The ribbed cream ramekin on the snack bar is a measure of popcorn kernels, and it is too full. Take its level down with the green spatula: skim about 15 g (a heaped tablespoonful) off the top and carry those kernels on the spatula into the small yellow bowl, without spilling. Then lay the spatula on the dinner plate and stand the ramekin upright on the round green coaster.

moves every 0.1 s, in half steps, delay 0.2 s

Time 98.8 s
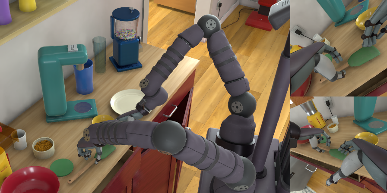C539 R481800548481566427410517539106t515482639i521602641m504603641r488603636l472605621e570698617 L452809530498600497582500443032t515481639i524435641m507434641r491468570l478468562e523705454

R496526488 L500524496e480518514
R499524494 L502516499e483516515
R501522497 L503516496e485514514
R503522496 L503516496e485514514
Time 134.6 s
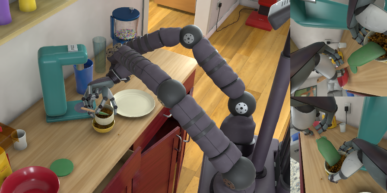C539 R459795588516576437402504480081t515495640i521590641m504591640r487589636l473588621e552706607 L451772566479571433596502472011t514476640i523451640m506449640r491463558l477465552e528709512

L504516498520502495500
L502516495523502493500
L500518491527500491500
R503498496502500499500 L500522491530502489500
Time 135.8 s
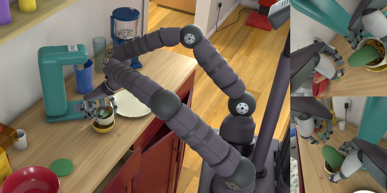C539 R459795588518580443402509482081t515495640i521590641m504591640r487589636l473588621e552704604 L450784566490595470595501470011t514476640i523451640m506449640r491463558l477465552e522706493

L495524476537502488500
R503498496 L495520476535502489500
L494514474531502491500
R504500498498500501500 L495508476527500491500
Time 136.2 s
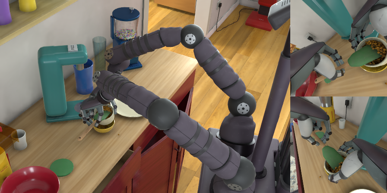C539 R459794588519583448402512483081t515495640i521590641m504591640r487589636l473588621e552702601 L450789563496599490595500469011t514476640i523451640m506449640r491463558l477465552e520706482

R502500499496500502500 L495504476523500493500
L497502481517500494500
L497500486513500496500
R504498498498500501500 L499500489
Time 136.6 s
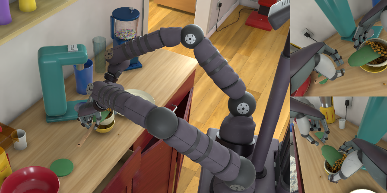C539 R460794588519583447402511483081t515495640i521590641m504591640r487589636l473588621e552702601 L449790561501600505595500469011t514476640i523451640m506450640r491463558l477465552e518707472

L501500493
hold
hold
R501498497
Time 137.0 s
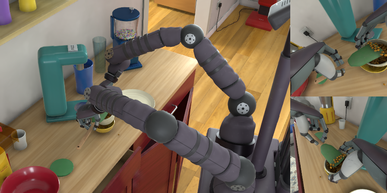C539 R460794588519582446402511482081t515495640i521590641m504591640r487589636l473588621e552702602 L448790560503600509595500469011t514476640i523451640m506450640r491463558l477465552e518707469

hold
hold
hold
hold
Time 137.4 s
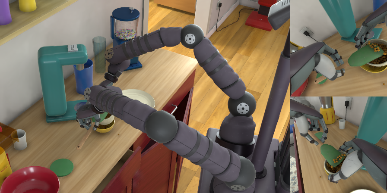C539 R460794588519582446402511482081t515495640i521590641m504591640r487589636l473588621e552702602 L448790560503600509595500469011t514476640i523451640m506450640r491463558l477465552e518707468

hold
hold
hold
hold
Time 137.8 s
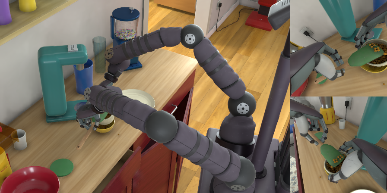C539 R459794588519582446402511482081t515495640i521590641m504591640r487589636l473588621e552702602 L448790560503600509595500469011t514476640i523451640m506450640r491463558l477465552e518707468

hold
hold
hold
hold
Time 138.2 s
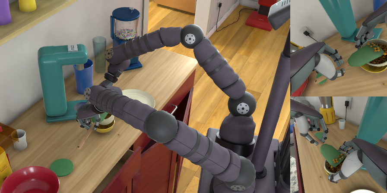C539 R459794588519582446402511482081t515495640i521590641m504591640r487589636l473588621e552702602 L448790560503600509595500469011t514476640i523451640m506450640r491463558l477465552e518707469

hold
hold
hold
R504498500 L503500496498502501500
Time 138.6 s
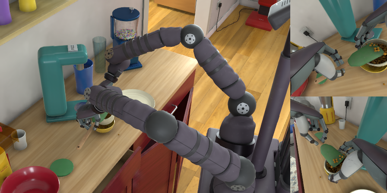C539 R459794588519582446402511482081t515495640i521590641m504591640r487589636l473588621e552702602 L448790560503600509595500469011t514476640i523451640m506450640r491463558l477465552e518707469

R505498506498500501500t501518501i499490499m501494500 L500498496
R508498516496500502500 L499498494496500502500
R511496526493500504500e488522521 L498496492
R516496541491500504500 L499496489
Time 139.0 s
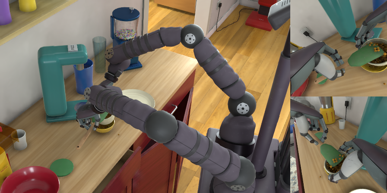C539 R460794588519582446402510482081t515495640i521590641m504591641r487589636l473588621e552702602 L448790560503600508595500468011t514476640i523451640m506450640r491463558l477465552e518707469

R520494553489498505500 L498496487498500501500
R523496564488498504500 L499502485498500501500
R524496566488500504500 L500512487498500501500
R521498555490500503500 L500526487496500502500
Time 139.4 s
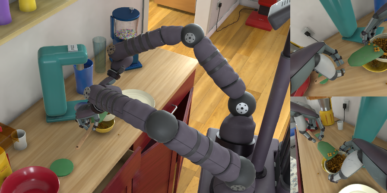C539 R462794595517580442402507481081t515495640i520590640m504591641r487589636l473588621e553703606 L447789558502600507595500469011t514476640i523451640m506450640r491463558l477465552e518707469

R517498538492500502500 L499538489496500500500
R511498521t501517501 L500546491492500497500
L501546493489500492500
L504534496484500486500
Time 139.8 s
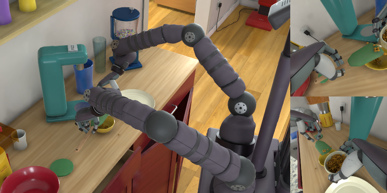C539 R465793604516577438402505481081t515495640i520590640m504591641r487589636l473588621e554706611 L447793557502600504595500469011t514476640i523451640m506450640r491463558l477465552e518708469

L505520497479500477500
L503506501476500470500
L501498502475502463500t502484496i498510495
L497494504474504462500
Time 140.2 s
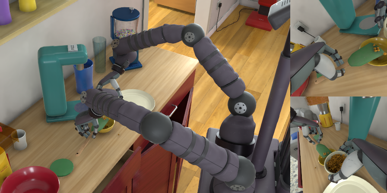C539 R465793605516576437402505481081t515495640i520590640m504591641r487589636l473588621e554706612 L447798556510599495595489469011t514476640i523451640m506450640r491463558l477465552e515712472

L495492507474504462500
L493492508473506464500
L493494508475506468500
L494492505476506479500
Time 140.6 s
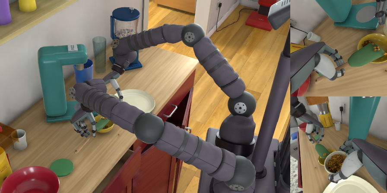C539 R465793605516576437402505481081t515495640i520590640m504591641r487589636l473588621e554706612 L447797556530593481589465471011t514476640i524451640m506450640r491463558l477465552e509721481

L496488504478508491500
L499482507479508506500
L503476505481508521500
L505472506485508532500
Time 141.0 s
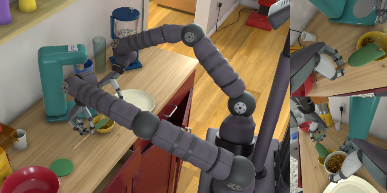C539 R465793605516576437402505481081t515495640i520590640m504591641r487589636l473588621e554706612 L446795557540586467583452474011t514476640i524451640m506450640r491463558l477465552e507730495

L509468504489506541500
L513468503491506545500
L517468503492506547500
L519466502492506547500
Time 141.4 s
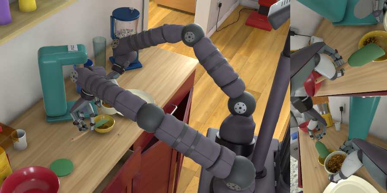C539 R465793605516576437402505481081t515495640i520590640m504591641r487589636l473588621e554706612 L446791558523588459590464474011t514476640i524451640m506450640r491463558l477465552e511724498

L521462503491506545500
L520448499489506541500e544452525
L519434497487504536500
L515418495485502528500
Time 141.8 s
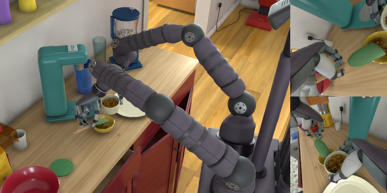C539 R465793605516576437402505481081t515495640i520590640m504591641r487589636l473588621e554706612 L447785559499589454595486473011t514476640i524451640m506450640r491463558l477465552e517713496

L512414492484500521500
L509422491486500516500
L507438492487500511500
L506462495
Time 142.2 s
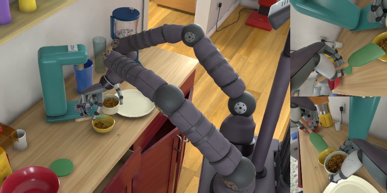C539 R465793605516576437402505481081t515495640i520590640m504591641r487589636l473588621e554707612 L448773558485583447596499472011t514476640i524451640m506450640r491463558l477465552e525704498

hold
hold
L503498496
hold
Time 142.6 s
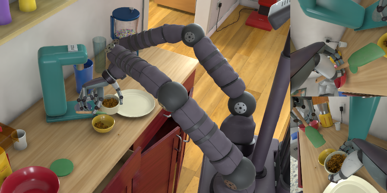C539 R465793605516576437402505481081t515495640i520590640m504591641r487589636l473588621e554707612 L448766557482581443596501472011t514476640i524451640m506450640r491463558l477465552e528702499

hold
R508490507 L510504506504500500500
R514480520498500501500 L518510518508498498500
R521462538495500503500 L531520536513498496500
R530448555492500502500 L542528553517496494500
R536436567492498502500 L552536568523494493500
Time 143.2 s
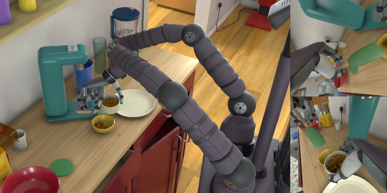C539 R466792606516576437402505481081t515495640i520590640m504591641r487589636l473588621e555706613 L449767559483581445596501472011t514476640i524451640m506450640r491463558l477465552e528702499

R542430575489498501500 L558540581527494491500
R544426579489498501500 L563542585529494490500
R545422581489500501500 L567546589529494490500
R543422581489498501500 L567546589529494490500
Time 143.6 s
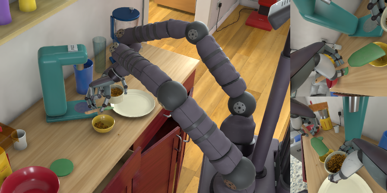C539 R470783616516573434402503480081t515495640i520590640m504591641r487589636l473588621e559705616 L456772569487587453597501475011t514476640i524451640m506450640r491463558l477465552e527704503

R545424581489498501500 L569548593529494490500
R543428577489498501500 L566548592529494490500
R540434572492500502500 L565552590529494490500t504484497i497510496m499506497
R533446557492500502500 L563552585527494491500
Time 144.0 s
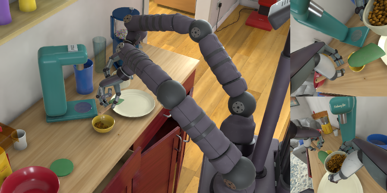C539 R477771629516569430402501479081t515495640i520590640m504591641r487589636l473588621e563706621 L467779585494594467598499478011t514476640i524451640m506450640r491463558l477465552e527707509

R527458540 L556554577523494493500
R517474521496498500500 L548558565521496494500
Ri500491500m500495499 L541560555517498494500
R504496500 L535558543515498495500
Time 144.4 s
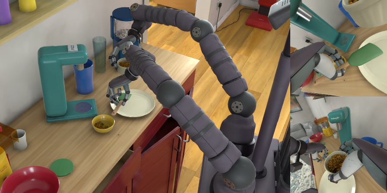C539 R483761639515566427402499479081t515495640i520590640m504591641r487589636l473588621e565708625 L477788600499598481598497481011t515476640i523450641m506450640r491463558l477465552e527712515

L529554535512498496500t502483496
L522544527510498497500
L518534518
Rt501518501i500489500m500494499 L511520508
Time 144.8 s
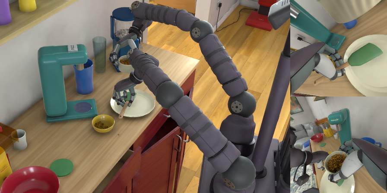C539 R483760641516565426402499478081t515495640i521591641m504591641r487589636l473588621e565709625 L483797609503599489598495482011t515476640i523450641m506450640r491463558l477465552e527716520

hold
L504504498503500501500
hold
hold
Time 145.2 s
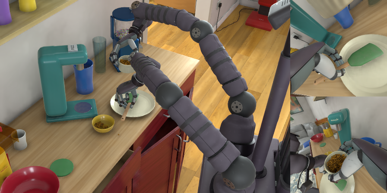C539 R483760641516565426402499478081t515495640i521590641m504591641r487589636l473588621e565709626 L485802612503600491598495483011t514476640i523450641m506450640r491463558l477465552e527719522

Ri500490499
L503502496
L504506496502500499500
L506512495504500498500
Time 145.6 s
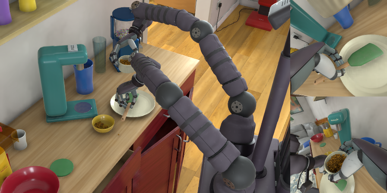C539 R483760641516565426402499478081t515495640i521590641m504591641r487589636l473588621e565709626 L485802612503600492598495483011t514476640i523450641m506450640r491463558l477465552e527718522

L508520494505500497500
L508524494506500499500
L508526494506498499500
L506526495
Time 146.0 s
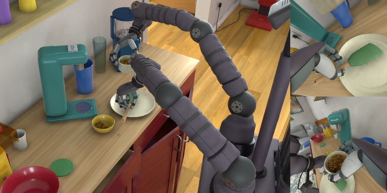C539 R483760641516565426402499478081t515495640i521590640m504591641r487589636l473588621e565709626 L485803612504600493598495482011t514476640i523450641m505450640r491463558l477465552e526719521

Rt501517501i500491500 L504522496504500498500t501483496m500505498
L504516496t501492498i499505498m500502499
L503510496502500499500t501500500i500500501m500501500
Lt501502500i500498500m500498500e503516519
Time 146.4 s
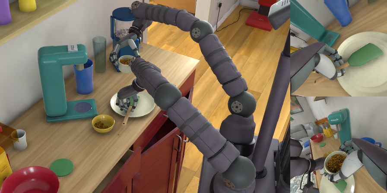C539 R483760641516565426402499478081t515495640i521590640m504591641r487589636l473588621e565709626 L486807612505600496598495483011t514476640i523451641m506450640r491463558l477465552e525719521

L504504498t501504500i500496500m500496500
Lt501508499i500487499m500487500r500502503l500501502
L503502496t501510499i500483499m500485500r500502506l500502505
Lt500503499i500488499r500502506l501502505
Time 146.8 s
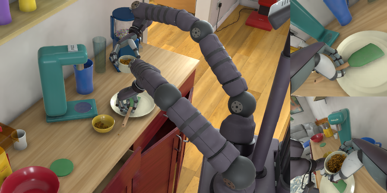C539 R483760641516565426402499478081t515495640i521590641m504591641r487589636l473588621e565709626 L486809612505600497598494483016t514479640i523448641m506448640r491463558l477465552e525719521

Lt500499500i500495500r500501507l501501506
Lr500502506l501501505
Lm501500500r500502505l500501504
Lt500499500
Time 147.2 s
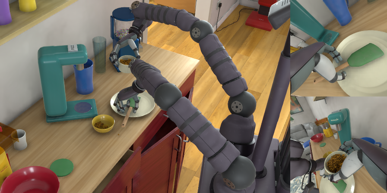C539 R483760641516565426402499478081t515495640i521590641m504591641r487589636l473588621e565709626 L486809612505600497598494483038t515485639i524433640m506433640r491466565l478467558e526719521

hold
hold
R500500487500502500500 L503492496t500502500i500498500m500498500l500500501
R495504476500504500500 L503484496
R487508457500506500500 L504468494
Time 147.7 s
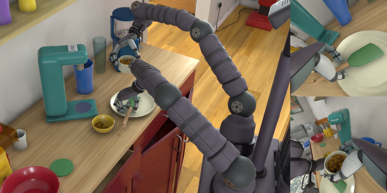C539 R483760641516565426402499478081t515495640i521590641m504591641r487589636l473588621e565709626 L486809612505600497598494483036t515484639i524433640m507433640r491468570l478468562e526719521

R482512442500508500500 L504454487
R475516428501510502500 L508442471503500501500
R473516419501512502500 L511432454504500503500
R470520412503514501500 L515424432504502504500
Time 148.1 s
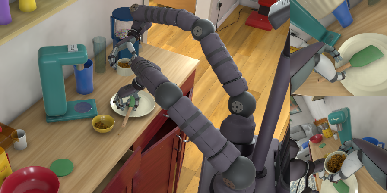C539 R481762635513565425402499482081t515495640i521590641m504591641r487589636l473588621e566706624 L486804611505600497598494483040t515486639i524431640m507431640r491468570l478468563e526717520

R469522406502516499500 L519422412504502504500t500506500i500494500m500494500
R465526399502516499500t501518501i499490500m501494499 L521428395507502505500t500515500i500485500m500485500
R463528395500516500500e487486470 L523438386507500505500
R462528392501518502500 L525452376507500505500
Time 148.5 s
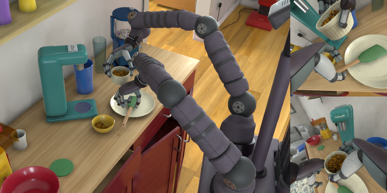C539 R475765622508566425401499489081t515495640i521590641m504591641r487589636l473588621e568700619 L488792601503600499598497482047t515489640i524427641m507427640r491468570l478468563e527707509

R461530390501518502500 L528466368507500505500
R460530388501518502500 L527476361509502504500
R460530388500518500500 L528480359509502504500
R460532388502518499500 L528482359509502504500
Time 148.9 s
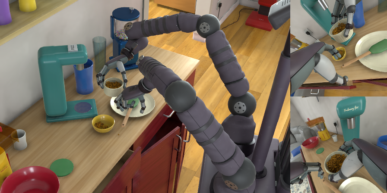C539 R468770605500565424400499499081t515495640i521590641m504591641r487589636l473588621e569696613 L492784582499600504598501482069t515500640i524416640m507416640r491468570l478468563e533695490

R458532389502518499500 L530484358507502505500
R456532390502518499500 L530486358508502507500
R454532391501518502500 L530486358508502507500
R452534394501518502500 L528486359508500507500
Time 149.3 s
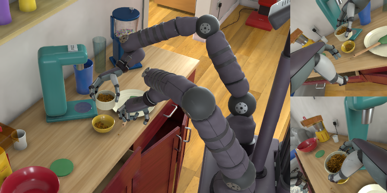C539 R460775587493566425400499508081t515495640i521590641m504591641r487589636l473588621e567694608 L495781560496599509598506481070t515500639i524416640m507416640r491468570l478468563e544685470

R447534394501518502500 L529486360507500505500
R445536398500518500500 L528486368509500504500
R444536396500518500500 L524486378507502505500
R442536397500518500500 L520488401506502504500
